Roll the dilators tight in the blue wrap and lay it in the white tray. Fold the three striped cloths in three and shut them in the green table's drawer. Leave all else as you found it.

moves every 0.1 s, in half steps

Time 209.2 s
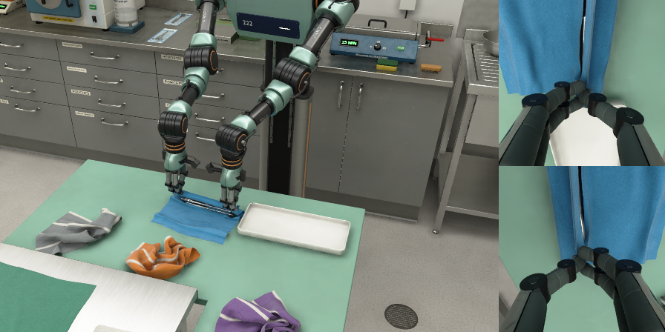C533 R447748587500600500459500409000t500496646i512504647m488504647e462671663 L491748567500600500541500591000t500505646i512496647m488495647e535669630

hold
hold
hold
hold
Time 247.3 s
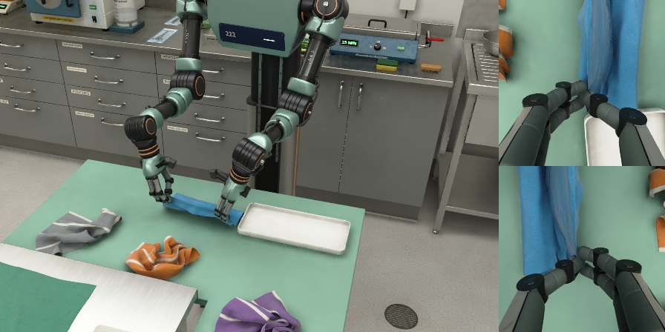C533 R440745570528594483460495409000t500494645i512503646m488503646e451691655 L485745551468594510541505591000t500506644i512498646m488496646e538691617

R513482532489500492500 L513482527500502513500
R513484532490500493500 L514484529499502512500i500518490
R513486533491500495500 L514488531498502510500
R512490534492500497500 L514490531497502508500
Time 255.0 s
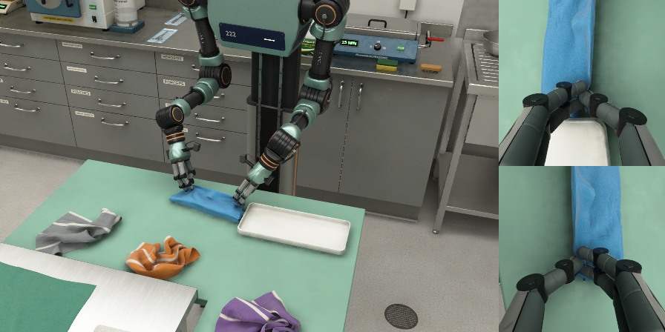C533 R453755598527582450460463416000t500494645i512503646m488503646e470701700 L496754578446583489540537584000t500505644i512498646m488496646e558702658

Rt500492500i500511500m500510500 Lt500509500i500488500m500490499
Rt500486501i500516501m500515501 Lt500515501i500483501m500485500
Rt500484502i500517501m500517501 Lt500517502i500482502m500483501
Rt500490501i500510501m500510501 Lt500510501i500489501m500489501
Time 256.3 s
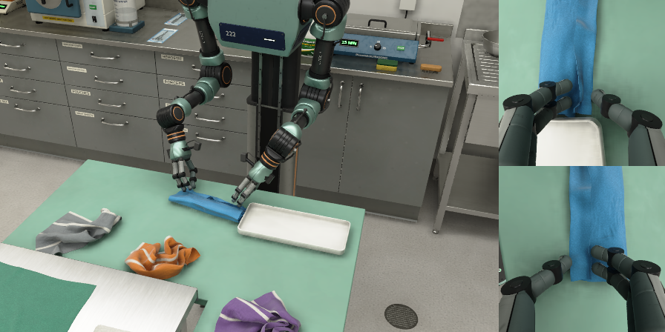C533 R454755600527582450460463416022t500479645i512519646m488519647e471701701 L496753579446583488540537584022t500520645i512481647m488481647e558702660

L502498510
L503496507
L503496505
hold
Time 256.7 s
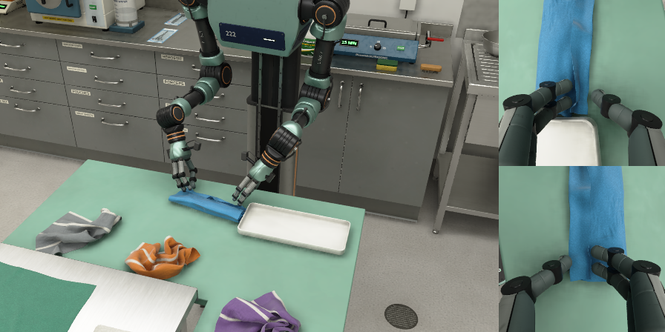C533 R454755600527582450460463416022t500479645i512519646m488519647e471701701 L497753581446583489540537584022t500520645i512481647m488481647e558701661

hold
hold
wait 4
R499492503502500499500 L503492501t500509500i500492500m500492500
R497486504503500496500 L505486502504500500500t500513500i500487500m500487500
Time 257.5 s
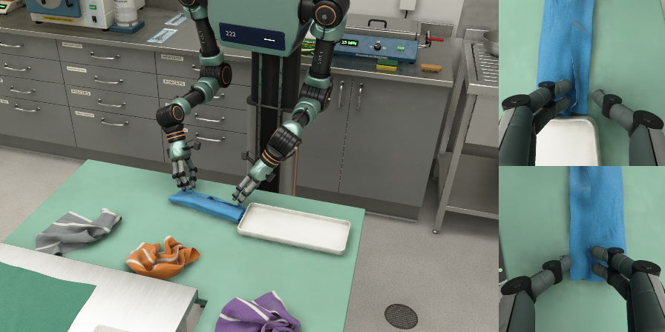C533 R454754600528583451460463416022t500479645i512519646m488519647e471701701 L497753581446583489540537584025t500521645i512480647m488480647e558701661

R491474504506498493500 L509476500508500498500
R486466507510498493500 L514468498511500495500m500493500
R472464506517502499500 L521468488510500489500
R458466504520504506500 L527474477509498481500
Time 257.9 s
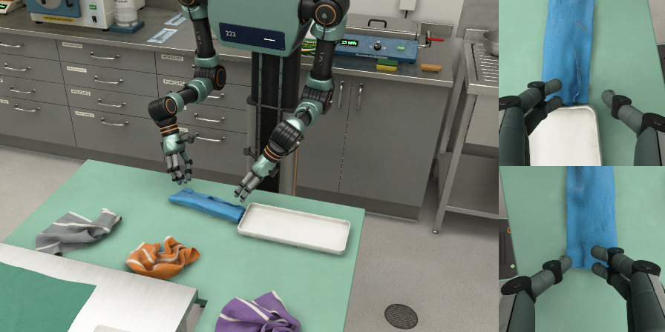C533 R449747601530586459459472413022t500479645i512519646m488519647e465702698 L501747579451587495542529586048t500533645i512468647m488468647e559702657

R445472501523504511500 L532478461506496475500
R436476499526504512500 L535480453507494472500
R433480498526504514500 L535486448506494471500
R436484499525504515500 L532492450504496471500
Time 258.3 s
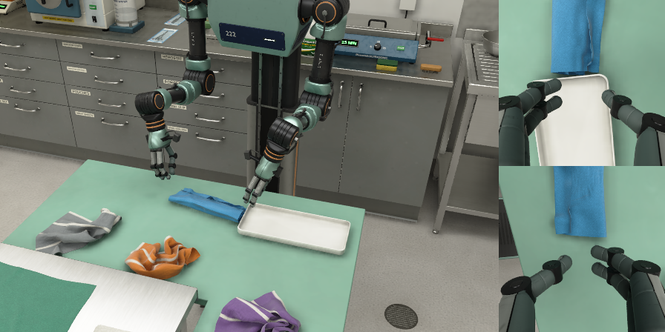C533 R435743601520595474458485410022t500479645i512519646m488519647e456702689 L508744569470595497543516589048t500533645i512468647m488468647e557702644

R440486499523502516500 L529496453502498472500
R444486502524500518500 L527498459502498472500
R448486502522498518500 L523498460502498475500
R452488501521498517500 L520500462501498478500
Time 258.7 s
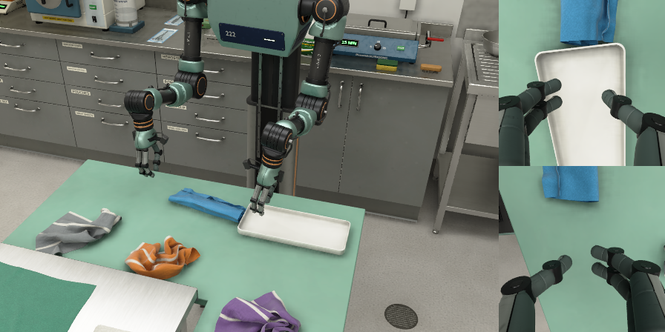C533 R424741601510599489460493409022t500479645i512519646m488519647e449700679 L513744560486599499543507590048t500533645i512468647m488468647e552700633

R458494500518500514500 L516502468501498479500
R465496501514500511500 L512502474500500482500
R479496503509498509500 L508500485499500489500
R488496503505498506500 L506498493499500494500
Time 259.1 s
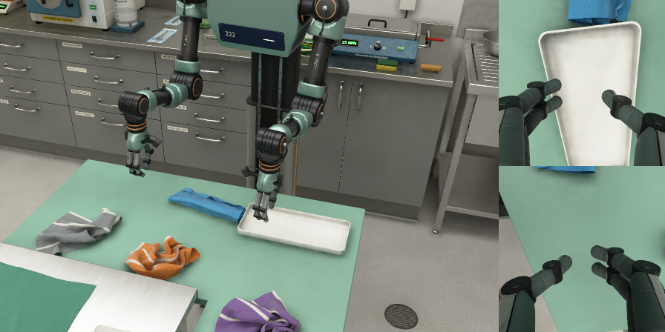C533 R416740601501600500461500408022t500479645i512519646m488519647e446699673 L516745554499600500543501590048t500533645i512468647m488468647e549698627

hold
L501498502
hold
hold
B500499500
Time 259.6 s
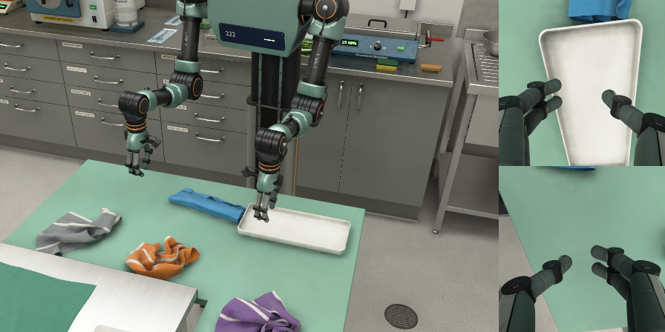C533 R416740601500600500461500408022t500479645i512519646m488519647e446698673 L517744554500600500543501590048t500533645i512468647m488468647e548698627

B500492500
B499478500
B499463500
R488502508 B498451500
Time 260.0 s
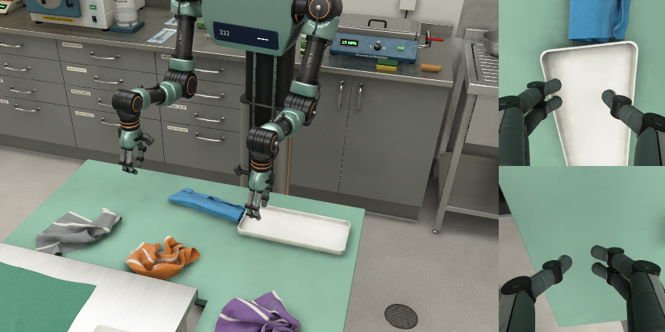C533 R410740604499600501461500408022t500479645i512519646m488519647e439699676 L511745557499600500543501590048t500533645i512468647m488468647e541698630

B498444499
B498441499
B498446500
B498453500
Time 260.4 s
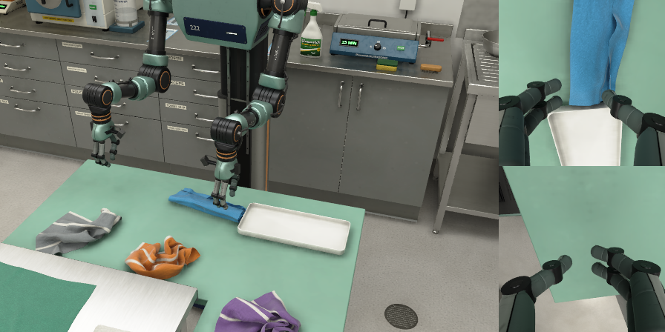C533 R383741617500600500461500408022t500479645i512519646m488519647e417699687 L484744569500600499543501590048t500533645i512468647m488468647e519698640

B499466500
B499482500
hold
hold
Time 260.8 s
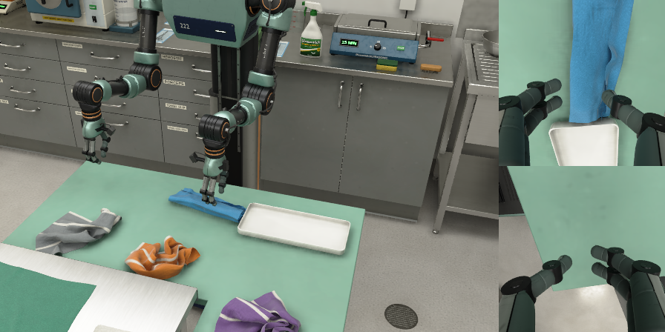C533 R377741620500600500461500408022t500479645i512519646m488519647e409698691 L478744572500600499544501590048t500533645i512468647m488468647e510698645

hold
hold
hold
hold
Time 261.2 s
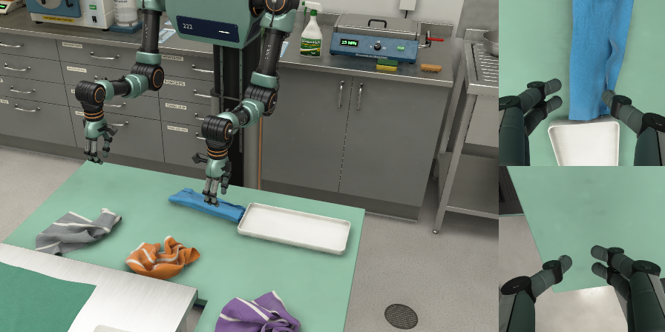C533 R378740619500600500461500408022t500479645i512519646m488519647e409698691 L479744572500600500543501590048t500533645i512468647m488468647e511698644

hold
hold
hold
hold
